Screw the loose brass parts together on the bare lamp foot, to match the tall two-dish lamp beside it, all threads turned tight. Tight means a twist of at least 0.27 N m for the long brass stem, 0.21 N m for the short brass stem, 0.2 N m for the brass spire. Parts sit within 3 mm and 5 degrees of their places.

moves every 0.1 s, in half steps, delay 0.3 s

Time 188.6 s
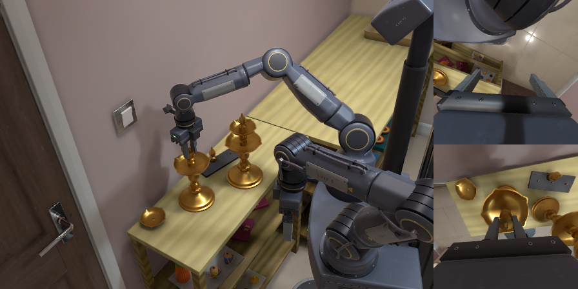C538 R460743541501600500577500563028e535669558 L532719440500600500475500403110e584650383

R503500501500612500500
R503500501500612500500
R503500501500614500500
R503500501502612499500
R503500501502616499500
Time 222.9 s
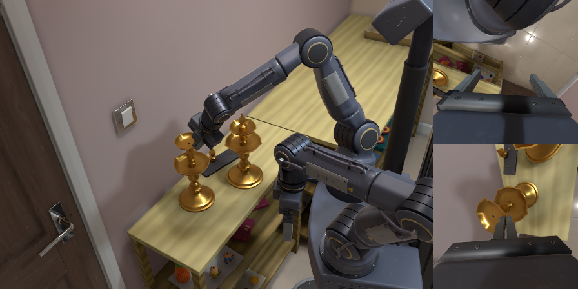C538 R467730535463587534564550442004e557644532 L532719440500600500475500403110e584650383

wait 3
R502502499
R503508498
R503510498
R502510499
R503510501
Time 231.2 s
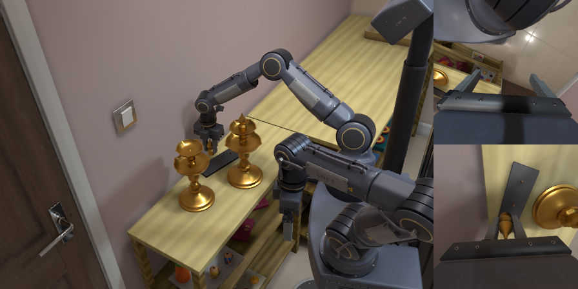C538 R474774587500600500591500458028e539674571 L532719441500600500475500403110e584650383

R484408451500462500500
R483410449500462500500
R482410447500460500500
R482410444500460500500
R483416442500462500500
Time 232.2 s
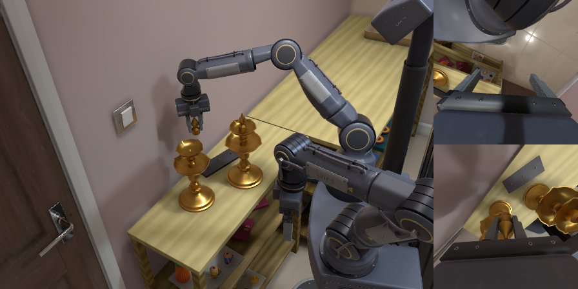C538 R464728558500600500596500528028e542662558 L532719441500600500475500403110e584650383

R489510443500474500500
R493524468498482501500
R498528487498486501500
R502520496
R503508501500496500500
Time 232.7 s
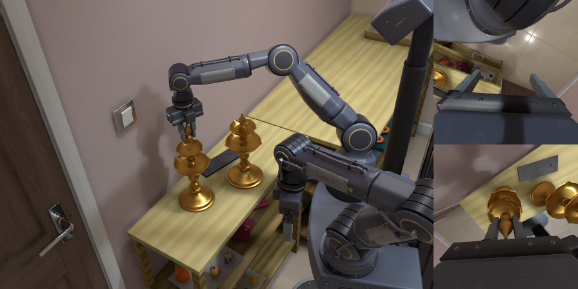C538 R460727542500600500585500553028e538663552 L532719440500600500475500403110e584650383

hold
R503498501
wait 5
R503498501
hold
hold
R503504501
R503510501
R504512502
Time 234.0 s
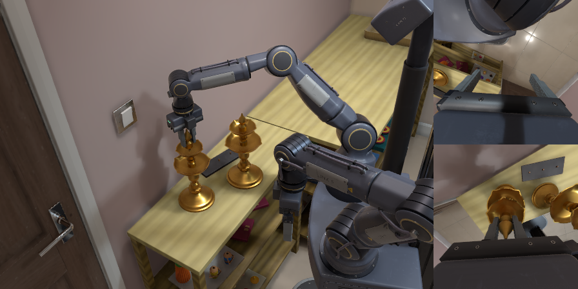C538 R460730541500600500583500556028e537663552 L532719440500600500475500403110e584650383

R503510501
R503510501
R503512498500508500500
R503508501500546500500
R503506501500588500500
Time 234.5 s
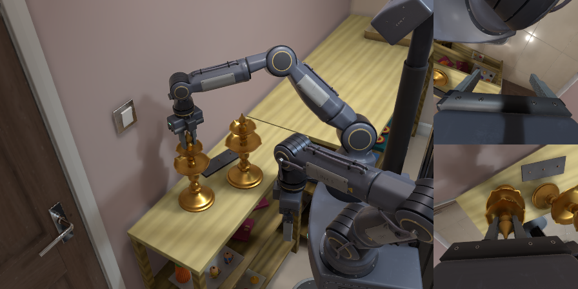C538 R460733541500600500583500556028e537664552 L532719440500600500475500403110e584650383

R503506501500610500500
R503506501500614500500
R503506501500616500500
R503506501500612500500
R503506501500616500500
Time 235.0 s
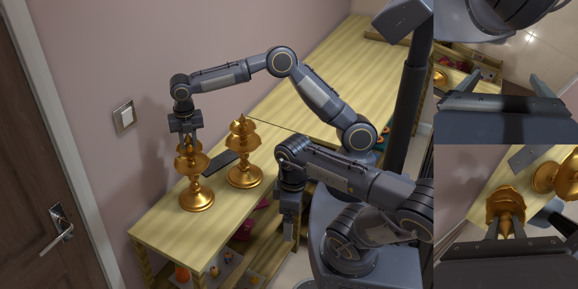C538 R460733541500600500600500496028e537662549 L532719440500600500475500403110e584650383

R503506501500614500500
R503506501500616500500
R503506501500614500500
R503506501500612500500
R503506501500614500500
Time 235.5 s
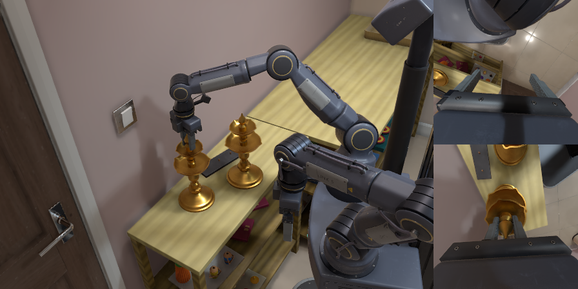C538 R460733541500600500548500412028e537660543 L532719440500600500475500403110e584650383

R503506501500614500500
R503506501500616500500
R503504501500616500500
R503504501500616500500
R503504501500612500500
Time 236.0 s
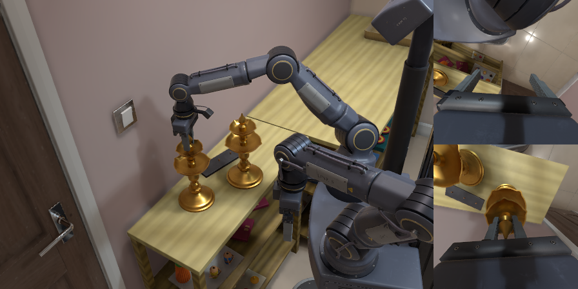C538 R460733541500600500450500413028e537660538 L532719440500600500475500403110e584650383

R503504501500614500500
R503504501500616500500
R503504501500614500500
R503504501500612500500
R503504501500612500500
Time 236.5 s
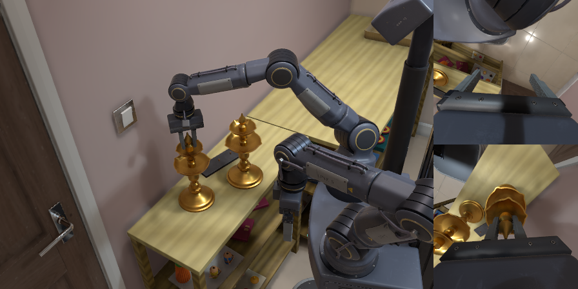C538 R460734541500600500401500489028e536659532 L532719440500600500475500403110e584650383

R503504501500616500500
R503504501500614500500
R503504501500616500500
R503504501500606500500
R503504501500570500500
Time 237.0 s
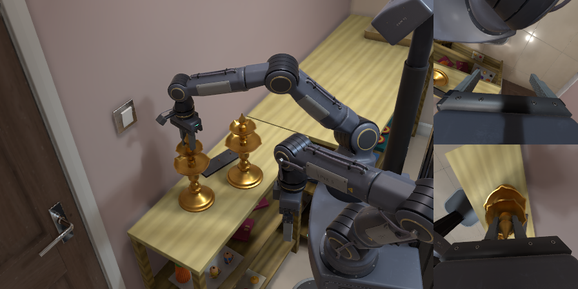C538 R460734541500600500448500586028e535660525 L532719440500600500475500403110e584650383

hold
hold
R503504501500502500500
hold
hold
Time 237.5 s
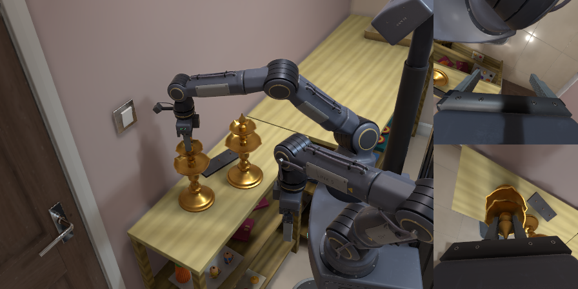C538 R460734541500600500506500600028e535661521 L532719440500600500475500403110e584650383

R503504501500500500512
hold
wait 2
R503504501
hold
R503498501500492500500
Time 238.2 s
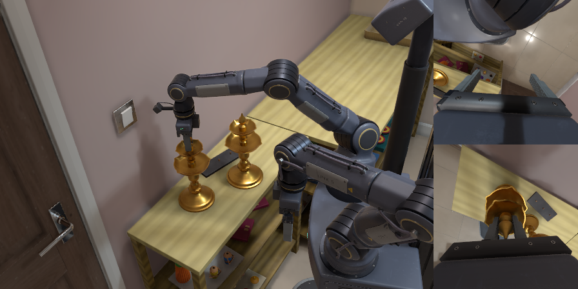C538 R460734541500600500507500600031e535661521 L532719440500600500475500403110e584650383

R503498501500456500500
R503498501500416500500
R503498501500396500500e504496517
R503498501498392501500
R501498502498390501500
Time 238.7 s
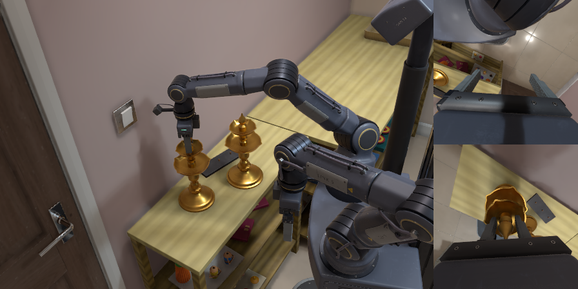C538 R460734541500600500494500600040e535661522 L532719440500600500475500403110e584650383

R501496502500394500500
R503496501500392500500
R503498501500392500500
R503500501500392500500
R503498501500390500500
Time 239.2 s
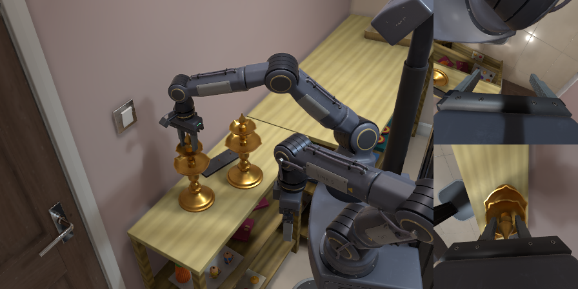C538 R460734541500600500409500542040e536660529 L532719440500600500475500403110e584650383

R503498501500392500500
R503498501500392500500
R503498501500392500500
R503498501500392500500
R503498501500390500500
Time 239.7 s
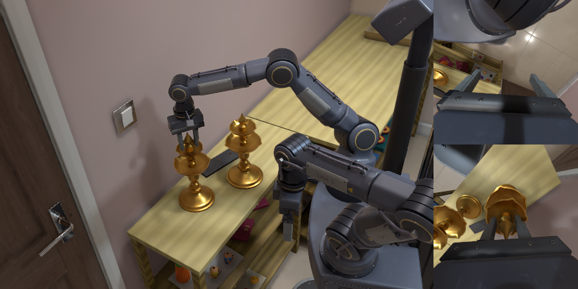C538 R460734541500600500410500456040e537659534 L532719440500600500475500403110e584650383

R503498501500390500500
R503498501500394500500
R501498502500392500500
R502498499500390500500
R503498501500394500500
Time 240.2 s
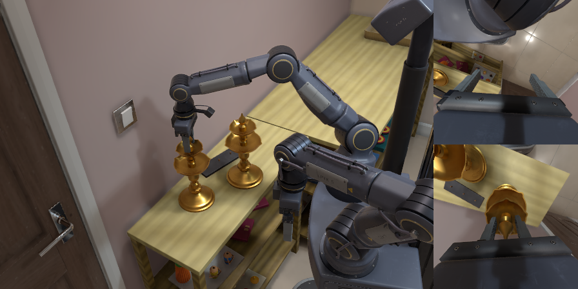C538 R460734541500600500498500400040e538660542 L532719440500600500475500403110e584650383

R503498501500394500500
R501498502500392500500
R501498502500392500500
R502498499500390500500
R503498501500392500500
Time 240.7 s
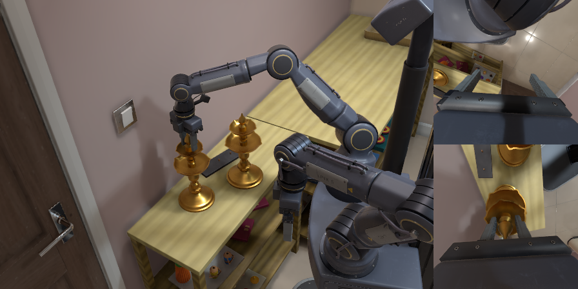C538 R460734541500600500583500444040e538662548 L532719440500600500475500403110e584650383

R503498501500394500500
R503498501500392500500
R502498499500392500500
R502498499500390500500
R503498501500390500500
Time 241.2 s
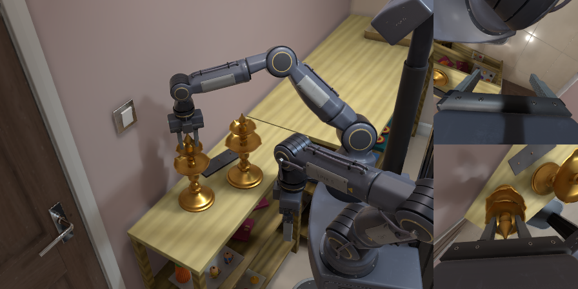C538 R460733541500600500595500530040e537664552 L532719440500600500475500403110e584650383

R503498501500392500500
R503498501500400500500
R503498501498438501500
R503498501498476501500
hold
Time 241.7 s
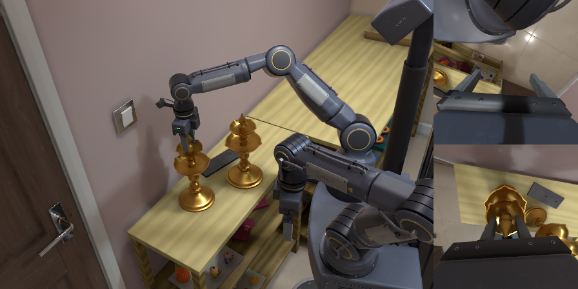C538 R460733541500600500517500598040e537667557 L532719440500600500475500403110e584650383

hold
R502498499500502500460
hold
hold
R503500501
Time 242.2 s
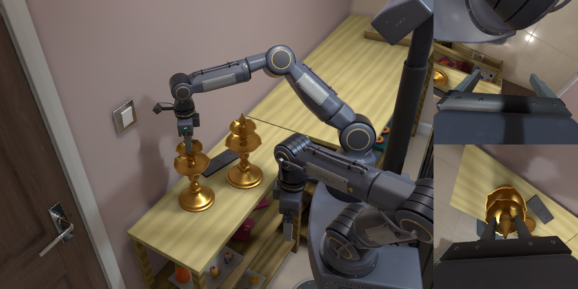C538 R460733541500600500499500600040e537667558 L532719440500600500475500403110e584650383

hold
hold
R503500501500506500500
R502500499500544500500
R502500499500584500500
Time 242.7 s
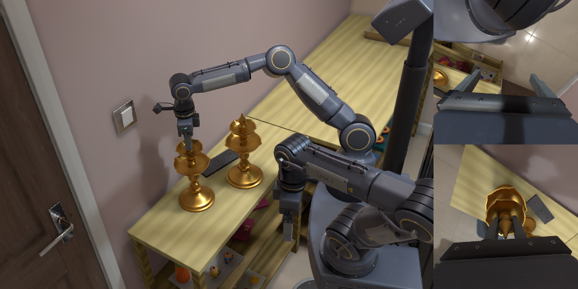C538 R460733541500600500499500600028e537667558 L532719440500600500475500403110e584650383

R502500499500604500500
R502500499500608500500
R502500499500606500500
R502500499500610500500
R502500499500608500500
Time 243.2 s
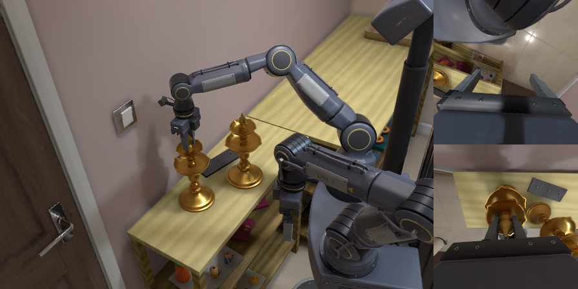C538 R460733541500600500563500577028e537665554 L532719440500600500475500403110e584650383

R502500499500608500500
R502500499500608500500
R502500499500608500500
R502500499500610500500
R502500499500608500500
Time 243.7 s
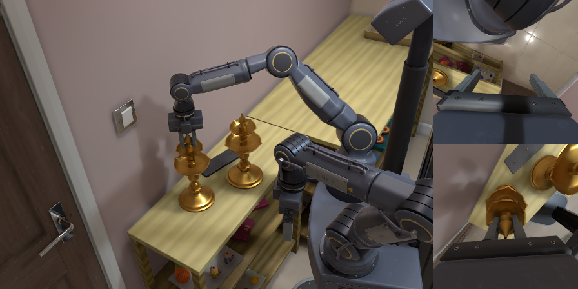C538 R460733541500600500600500499028e537663550 L532719440500600500475500403110e584650383

R502500499500608500500
R502500499500608500500
R502500499500608500500
R502500499500608500500
R502500499500608500500
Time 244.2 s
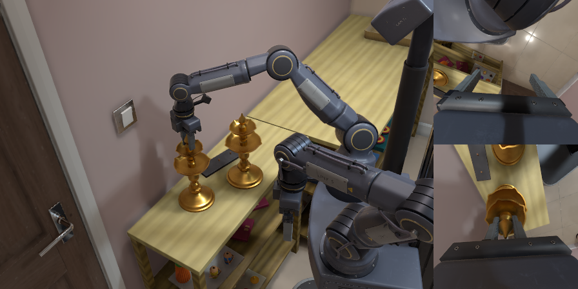C538 R460733541500600500545500411028e537661544 L532719441500600500475500403110e584650383

R502500499500610500500
R502500499500606500500
R502500499500608500500
R503500501500608500500
R503500501500608500500
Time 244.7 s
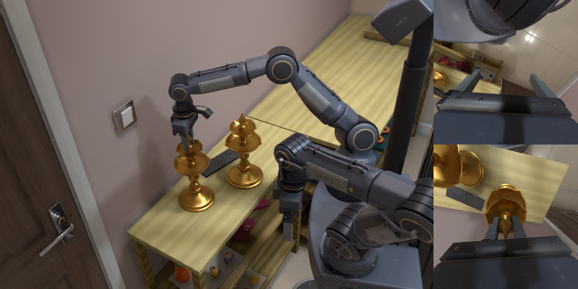C538 R460733541500600500450500414028e537660538 L532719440500600500475500403110e584650383

R503500501500608500500
R502500499500606500500e496502469
R502500499500606500500
R502500499500606500500
R502500499500610500500
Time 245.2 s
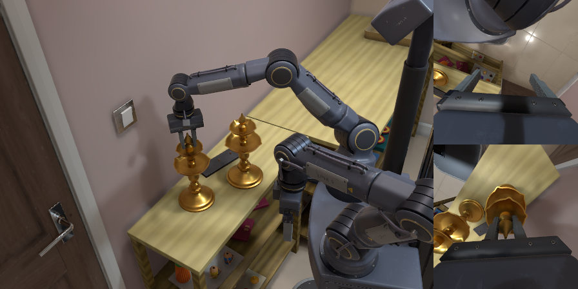C538 R460733541500600500400500496028e536660532 L532719440500600500475500403110e584650383

R502500499500610500500
R503500498500608500500
R503500498500608500500
R503500498500606500500
R503500498500602500500
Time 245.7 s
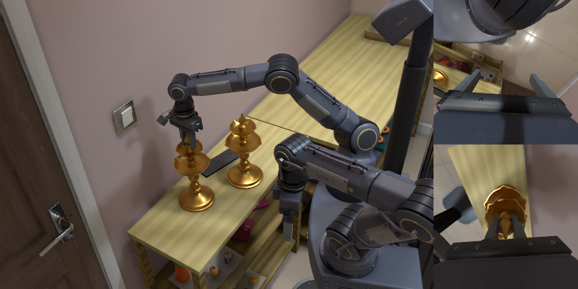C538 R460733541500600500442500581028e536660525 L532719440500600500475500403110e584650383

R502500499500566500500
hold
R502500499500504500500
hold
hold
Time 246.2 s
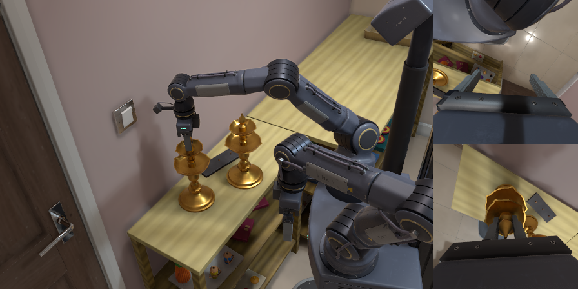C538 R460733541500600500506500600028e535661521 L532719440500600500475500403110e584650383

R502500499500498500512
hold
hold
hold
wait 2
R504498502500492500500
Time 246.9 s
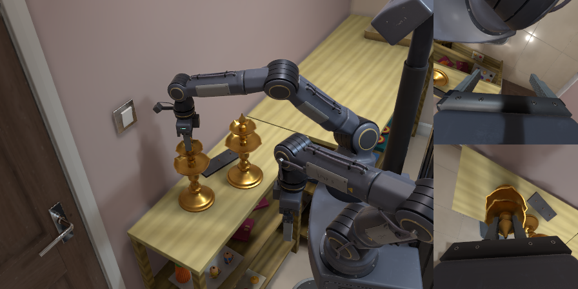C538 R460733541500600500506500600040e535661521 L532719440500600500475500403110e584650383

R504498502500456500500
R504500502500416500500
R501500502500396500500
R501498502500392500500
R503498501500394500500
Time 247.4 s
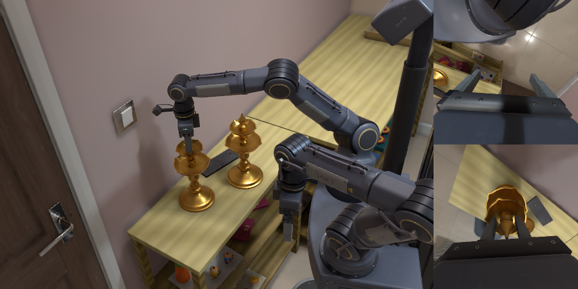C538 R460734541500600500475500597040e535661523 L532719440500600500475500403110e584650383

R503498501498394501500
R503498501500394500500
R503498501500392500500
R503498501500390500500
R501500502500392500500
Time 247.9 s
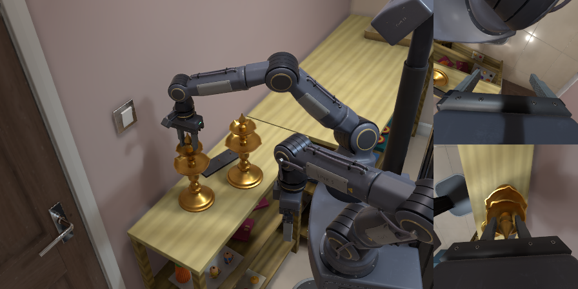C538 R460734541500600500406500533040e536659530 L532719440500600500475500403110e584650383

R501500502500392500500
R502498499500392500500
R503498501500394500500
R503498501500392500500
R503500501499390498500
